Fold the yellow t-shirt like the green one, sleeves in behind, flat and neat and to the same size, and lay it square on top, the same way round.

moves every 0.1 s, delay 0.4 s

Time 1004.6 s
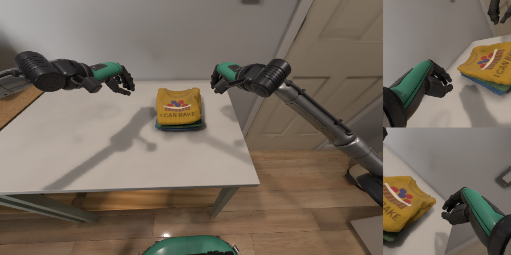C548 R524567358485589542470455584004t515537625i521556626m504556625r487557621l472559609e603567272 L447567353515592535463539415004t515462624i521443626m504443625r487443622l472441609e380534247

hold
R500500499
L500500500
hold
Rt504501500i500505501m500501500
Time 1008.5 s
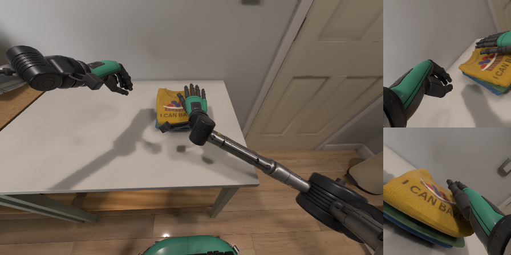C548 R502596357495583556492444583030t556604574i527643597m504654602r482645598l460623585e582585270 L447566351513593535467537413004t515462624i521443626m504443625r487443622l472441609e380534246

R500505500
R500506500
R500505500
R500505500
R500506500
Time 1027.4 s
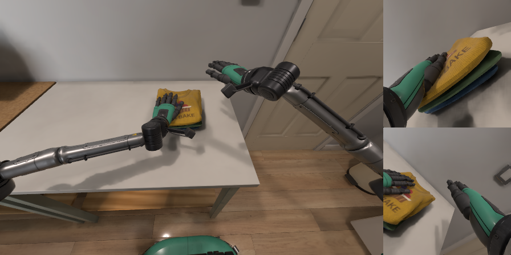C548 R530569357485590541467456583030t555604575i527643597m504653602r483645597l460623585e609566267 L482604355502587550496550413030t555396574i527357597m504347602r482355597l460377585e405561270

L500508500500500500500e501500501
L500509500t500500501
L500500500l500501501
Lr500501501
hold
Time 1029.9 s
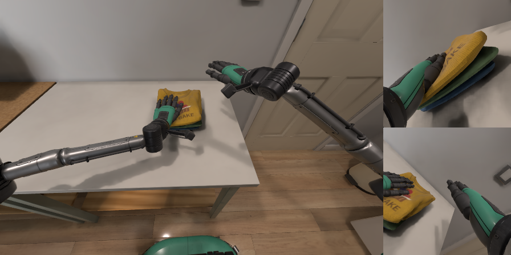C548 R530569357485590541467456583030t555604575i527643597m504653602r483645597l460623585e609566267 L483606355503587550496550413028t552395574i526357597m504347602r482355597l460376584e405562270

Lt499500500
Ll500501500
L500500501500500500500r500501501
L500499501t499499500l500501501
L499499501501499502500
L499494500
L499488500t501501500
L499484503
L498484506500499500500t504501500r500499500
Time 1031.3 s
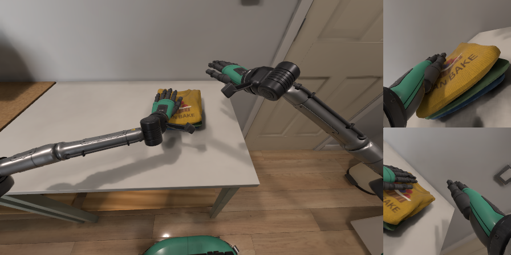C548 R530569357485590541467456583030t555604575i527643597m504653602r483645597l460623585e609566267 L482599356502587550496550413029t553395574i526357597m504347602r482355597l460378586e405560270

L498506516e507501505
L498507513500500499500
L498507510499500499500
L499505506
hold
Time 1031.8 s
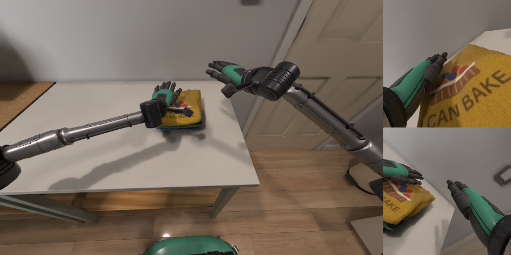C548 R530569357485590541467456583030t555604575i527643597m504653602r483645597l460623585e609566267 L480597368503589546498546411029t556396574i526357597m504347602r482355598l460378586e408556275

hold
L500500500
hold
L500501500
L500504500
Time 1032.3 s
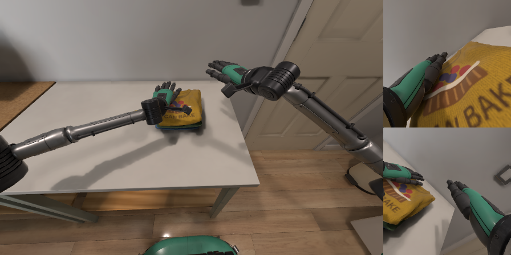C548 R530569357485590541467456583030t555604575i527643597m504653602r483645597l460623585e609566267 L480599371504589545499545411029t556396574i526357597m504347602r482355598l460378586e409557275

L500505500
L500506500
L500505500
L500505500500500499500
L500505500
L500506499
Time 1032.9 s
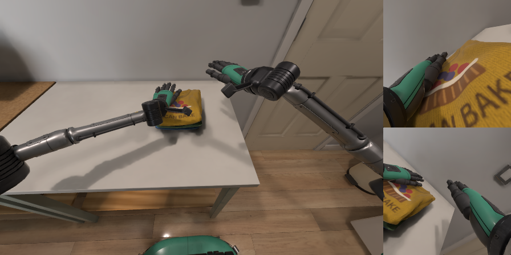C548 R530569357485590541467456583030t555604575i527643597m504653602r483645597l460623585e609566267 L480601371504589545499545411029t556396574i526357597m504347602r482355598l460378586e410558275

L500506499
L500506500
L500506500
L500506500
L500507500
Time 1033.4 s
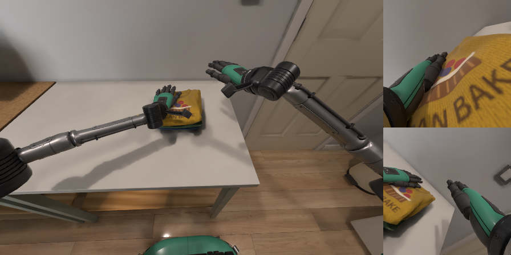C548 R530569357485590541467456583030t555604575i527643597m504653602r483645597l460623585e609566267 L480605371504589545499545411029t556396574i526357597m504347602r482355598l460378586e410559275

L500509500r500500499l500500499
L500509500501499500500r500500499
L500500500500500500500r500500498
Lr500500499
Lr500500498l500500501
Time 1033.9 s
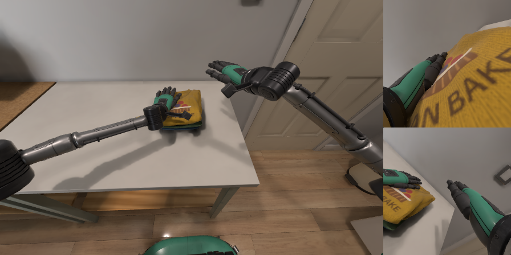C548 R530569357485590541467456583030t555604575i527643597m504653602r483645597l460623585e609566267 L480606371505589545499545411029t555396574i526357597m504347602r483355598l460377585e411560275

Lt500501501r499500497
Lr499496492
Lr499496492
Lr500498498
L501503499501499500500t501500500r500501503
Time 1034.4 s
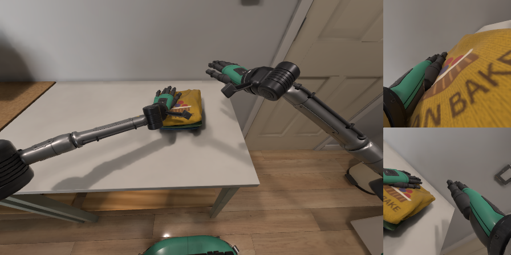C548 R530569357485590541467456583030t555604575i527643597m504653602r483645597l460623585e609566267 L480605371505589545499545411029t555396574i526357597m504347602r483357600l460377585e411560275

L501505499t502500500r501503505
L501506500r500501502
L500506500
Lt502501500
L500507500t500501500
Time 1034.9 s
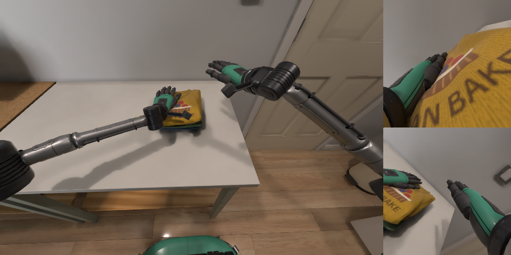C548 R530569357485590541467456583030t555604575i527643597m504653602r483645597l460623585e609566267 L480606371505589546500546411029t556396575i526357597m504347602r482355597l460377585e411561275

Lt499500500
L501508499
Lt501500500
hold
Ll500500499
Lt502501500
hold
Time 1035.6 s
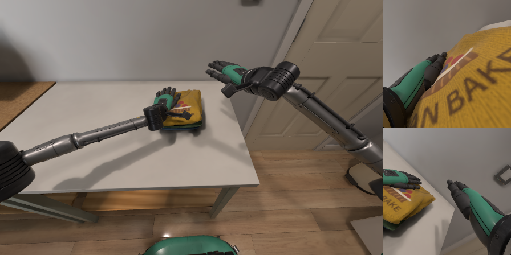C548 R530569357485590541467456583030t555604575i527643597m504653602r483645597l460623585e609566267 L480606371505589545500545411029t555396574i526357597m504347602r482355597l460377585e411561275

hold
Lt502501501l500500501
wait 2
L500508500t500500501
L500501501500500500500l500501501
L500499500t501501500
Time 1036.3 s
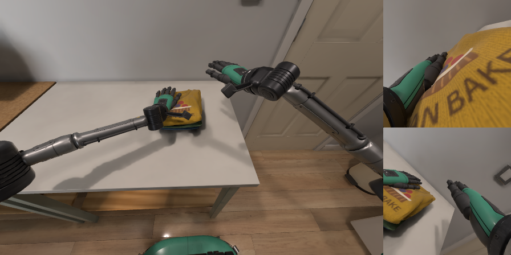C548 R530569357485590541467456583030t555604575i527643597m504653602r483645597l460623585e609566267 L480606371505589545500545411030t557396574i526357597m504347602r482355597l460377584e411561275

L500499500501500502500
L500494500502500502500t499500500
L501487500
L499481499501501501500
L497479498500501502500t499499500
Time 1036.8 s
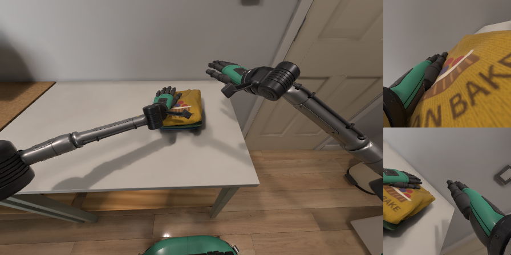C548 R530569357485590541467456583030t555604575i527643597m504653602r483645597l460623585e609566267 L480605371505589545500545411030t557397574i526357597m504347602r482355597l460377585e411560274

L493479495499502502500
L488478493499504502500e483484495
L483477490499505502500e478481491
L480478487498506502500t501500500
L478479486498507501500
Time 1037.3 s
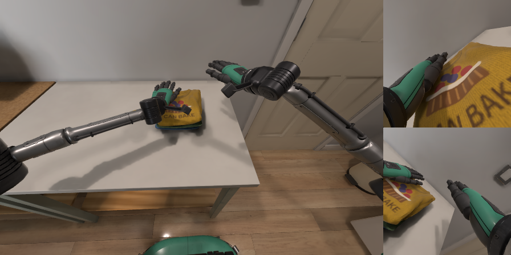C548 R530569357485590541467456583030t555604575i527643597m504653602r483645597l460623585e608566267 L478596370503589545497545411029t556396575i526357597m504347602r482355597l460378586e408557274

L479480487498507500500t501500500
L479481488498506500500t499500500
L479482488498506501500
L479484487498506501500t499500500
L480485487498506500500
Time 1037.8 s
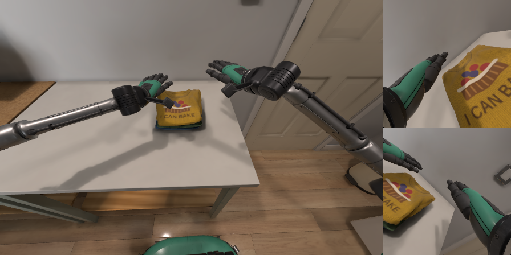C548 R530569357485590541467456583030t555604575i527643597m504653602r483645597l460623585e609566267 L468585363506590542486543411030t557397574i526357597m504347602r482355597l460378586e395548267

L480486488498506500500
L481488488498506500500
L483490489498505500500
L484492490498504500500
L486494492499504500500
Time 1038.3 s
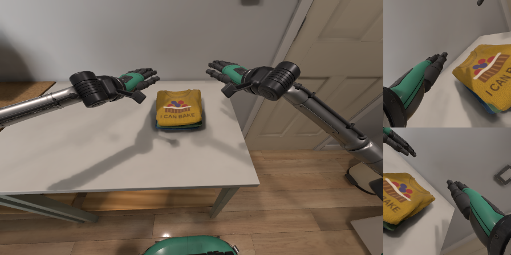C548 R530569357485590541467456583030t555604575i527643597m504653602r483645597l460623585e609566267 L457576357509592539475540412030t555396574i526357597m504347602r482355597l460378586e386541256

L489494493499504500500
L493496495
hold
hold
R498502497500499500500 L505502497
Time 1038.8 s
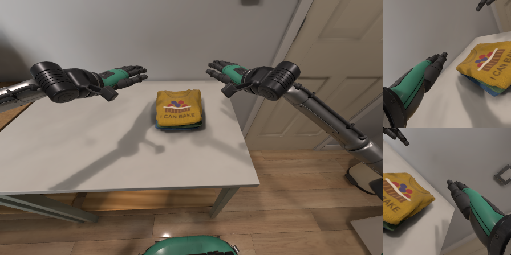C548 R530569357485590541467456583030t555604575i527643597m504653602r483645597l460623585e609566267 L449572351512592536468538413030t555396574i526357597m504347602r482355597l460378586e381537248

R495504494 L510503494501501500500
R492506491501498500500 L514505491502502500500e500500500
R490508489501497501500 L517506490502502499500
R490510488501497501500 L519508489
R489512487500497501500 L520510488501502499500
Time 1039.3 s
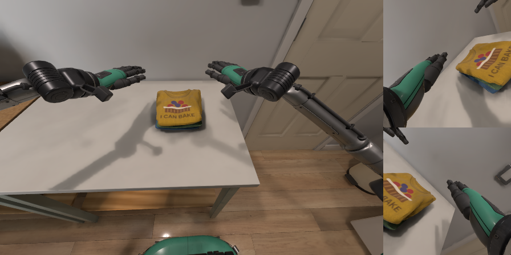C548 R529570355484590541466456583030t555604575i527643597m504653602r483645597l460623585e609566266 L451572350513592536467538414030t555396574i526357597m504347602r482355597l460378586e381537247

R488513487500497501500 L520511487502503498500
R487515486501497501500 L520513487502503498500
R486516485501496500500 L520515487502503499500
R486518486501496500500 L519516488502503499500
R487519487501497501500 L518517489502503499500
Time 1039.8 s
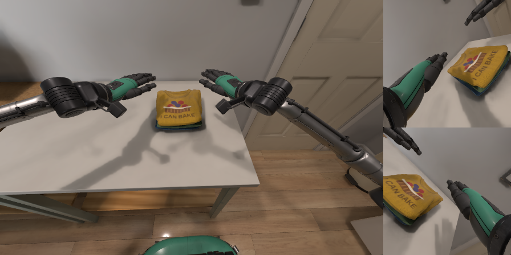C548 R523576349481589541462455581030t555604575i527643597m504653602r483645597l460623585e609569263 L461577344516591538464542416030t555396574i526357597m504347602r482355597l460378586e381539248

R488519487501497501500 L515517491502502499500
R488519488500497500500 L513517492502502499500
R489518490500497500500 L512518492502503499500
R490518491 L510518493e503508502
R491517492501498501500 L508516495501502499500
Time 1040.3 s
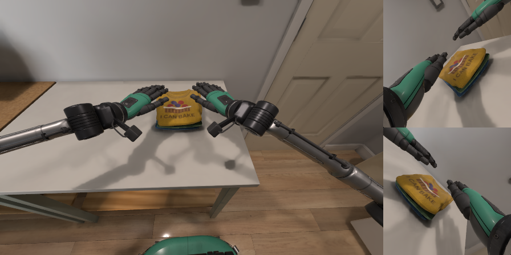C548 R515586342477588542458452577030t555604575i527643597m504653602r483645597l460623585e608574259 L471586338520589541461545420030t555396574i526357597m504347602r482355597l460378586e383546249

R493514494 L506513496501502499500
R495511495 L504511497
R497506497500499500500 L502507498
hold
hold
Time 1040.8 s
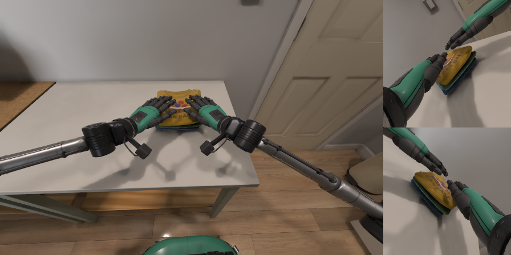C548 R510595337475587542455452575030t555604575i527643597m504653602r483645597l460623585e606579256 L476595335523588542458548423030t555396574i526357597m504347602r482355597l460378586e384551249

hold
R500500500 L500500501
R500502501 L500502502500501500500
R500504503 L500504503
R500506503 L500505503
R500506502 L500505502
R500505501 L500505502
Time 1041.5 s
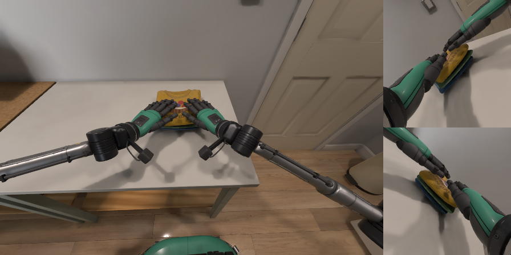C548 R510597337475587541454451575030t555604575i527643597m504653602r483645597l460623585e605580255 L476597335523588542458548423030t555396574i526357597m504347602r482355597l460378586e385552250

R500504501 L500505501
R500505500 L500505500
R500506500 L500505500
R500506500 L500505500
R500505500 L500505500
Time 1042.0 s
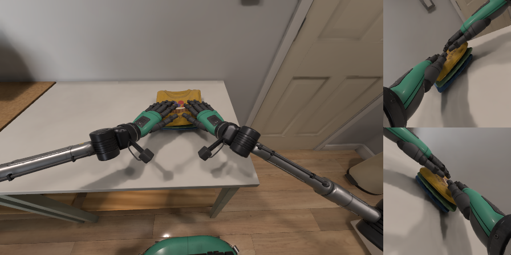C548 R509600338475588541454452575030t555604575i527643597m504653602r483645597l460623585e605581255 L476600336523588542458548423030t555396574i526357597m504347602r482355597l460378586e386553250

R500505500 L500505500
R500505500 L500506500
R500506499 L500506499
R500506499 L500505499
R500506500 L500505500
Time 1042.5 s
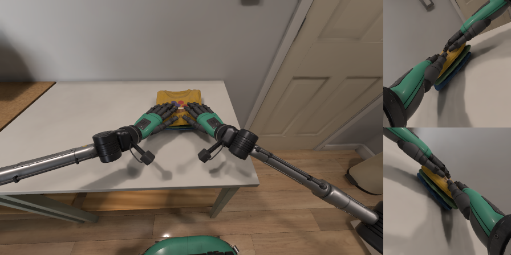C548 R510603338475587541454452575030t555604575i527643597m504653602r483645597l460623585e604582254 L476603336523588542458548423030t555396574i526357597m504347602r482355597l460378586e386555250

R500506500 L500506500
R501506500m500500501e501499500 L500507500
R501507500t501500500r500499501e501499501 L500507500500500500500
R500509500r499498502 L500508500m501500501r501501501
R500510500i500499502m500498503 L500509500i501501501r501501502
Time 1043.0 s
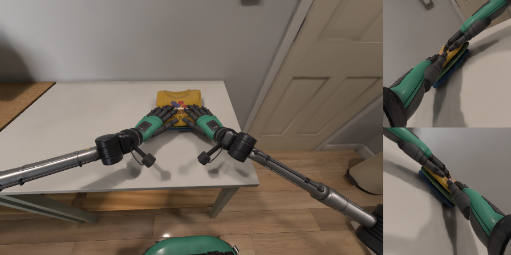C548 R509606338474587542454451574030t555604575i527644596m504654601r483646597l460623585e604583253 L476606336523588542458548423030t555396574i526356597m504347601r482355597l460377585e387557250

R500500501499500500500i500498503m501497504r500497503 L500500501499500500500m501502503r501502503
Rr500496504 Li501502502r501503504
Ri501497504m501496504 Li501502502m501503503r501503504l501501501
Rr500497503
R501502500 Lm500502502r500503503
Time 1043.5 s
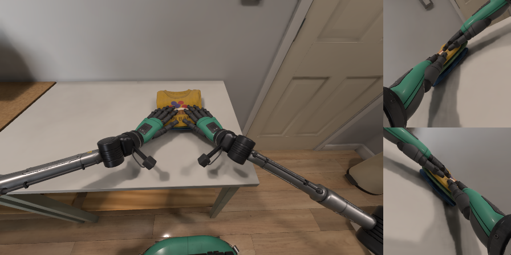C548 R509607338474586543455450574031t555605573i526646594m504656599r482647595l460623585e604583252 L476607337524587544458550424031t555396574i526355595m504345600r482353595l460377584e387558249

Ri500499500 L500502500r500501500
Li500501501m500501502r500501500
Ri500500499 Lr500502502
Ri500500499r499499502 Ll499500500
Ri500500499
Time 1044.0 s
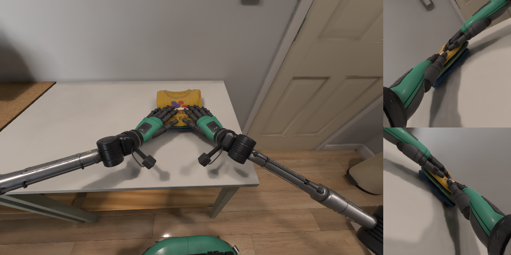C548 R509606338473586543455449574030t556604574i527644597m505653602r483644597l460623585e604582252 L477606337524587544458550424029t555396574i527357597m504347602r483355598l461377585e387558249

Ri500500499
Rt499500501i500500498
Ri500501497m500498502
Ri500502496 Ll500500501
R500503500498500498500t501500500i501503494
